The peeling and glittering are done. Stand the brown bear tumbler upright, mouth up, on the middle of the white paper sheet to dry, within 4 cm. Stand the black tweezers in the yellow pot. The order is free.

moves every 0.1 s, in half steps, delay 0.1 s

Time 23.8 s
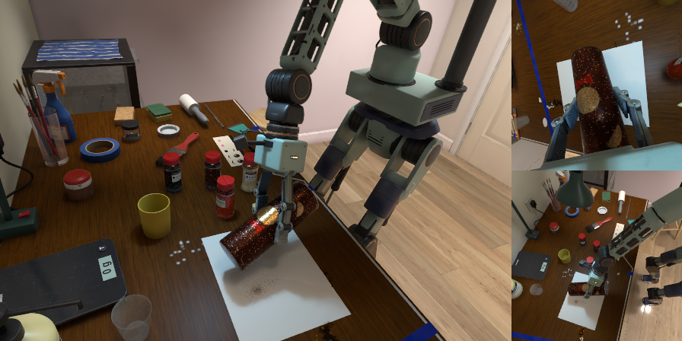C534 R518621377497592460455535582071e553497460

R501486487499524472500
R501486487499526472500
R501486487499526472500
R500488488499524472500
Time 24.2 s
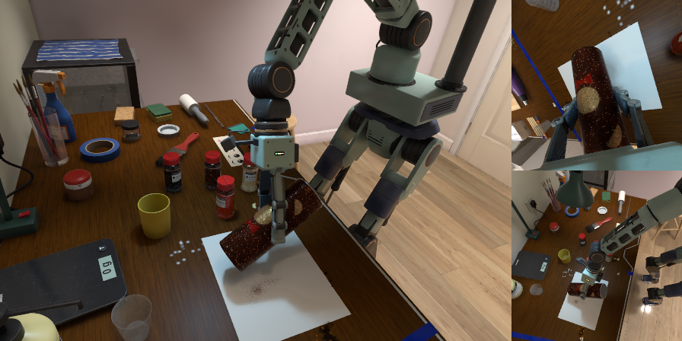C534 R518617374510591460480541589071e551500460

R500490488499524472500
R501490490499526472500
R502490489501526471500
R501490490501524471500
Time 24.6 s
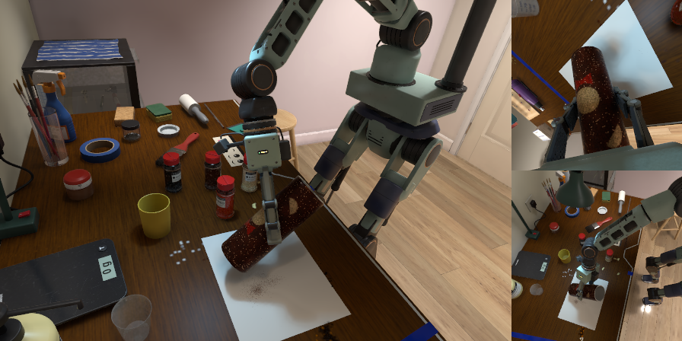C534 R519615371522588457507543590071e547505460

R501492490499524472500
R499492491498524471500
R499492491498524471500
R502496492501524471500
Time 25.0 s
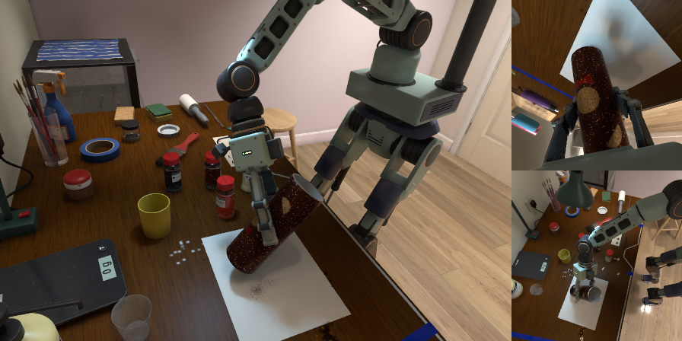C534 R519613369533582452532538587071e544511461

R501496494501526471500
R501496494501526471500
R498496494499526472500
R501500494499524472500
